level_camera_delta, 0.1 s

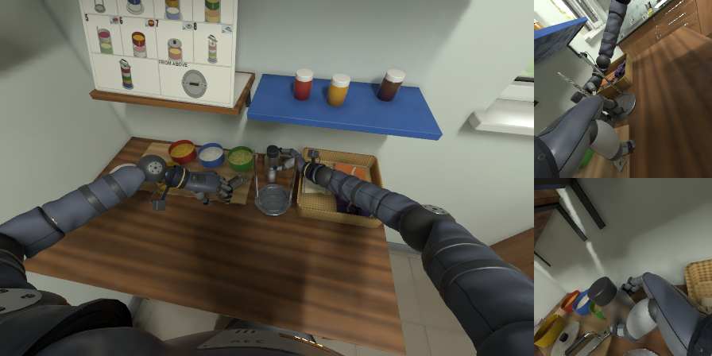R 23 593 542, -93 36 9, 10 0 99, 50, tips 14 12 124, 24 77 125, 7 79 125, -10 42 56, -22 42 51. L -159 584 359, 18 98 3, -97 18 -16, 40, tips 15 -20 125, 21 -75 125, 4 -75 125, -13 -75 122, -28 -77 109. Base. Head 8 52. Camera 697, 0 79 61, 100 0 0

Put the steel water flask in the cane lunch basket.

R500484501500500500485t505544487i498477495m499478494r499499501l501499501 L500500499500500500501t500500500i500500500m500500500r500500500l500500500 E501500
